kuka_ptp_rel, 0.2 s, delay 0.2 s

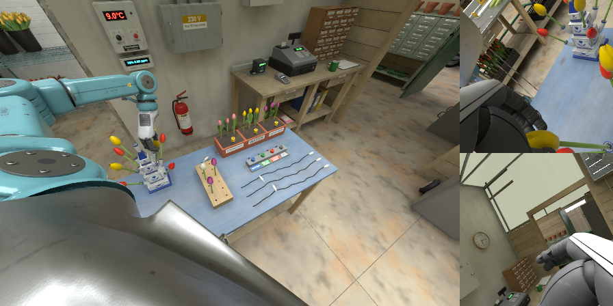R joints 95 50 -38 126 -127 78 -61, 435 -153 854, 57 79 -22, 81 -51 27, 96, tips 15 -12 123, 21 106 124, 4 106 125. L joints 50 89 -61 92 -75 100 43, 268 529 348, 12 14 -98, 77 62 18, 20, tips 15 -28 124, 22 -64 125, 4 -63 125. Torso joints 523. Base. Head 34 49. Camera 83 44 778, 55 37 -75, 56 -83 0

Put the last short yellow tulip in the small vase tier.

R: PTP_REL {A1 0.01, A2 0.04, A3 0.04, A4 0.05, A5 0.04, A6 0.02, A7 0.02}
L: PTP_REL {A1 -0.34, A2 -0.49, A3 -0.15, A4 -2.32, A5 1.56, A6 0.33, A7 -1.85}
L: GRIP(5.6)
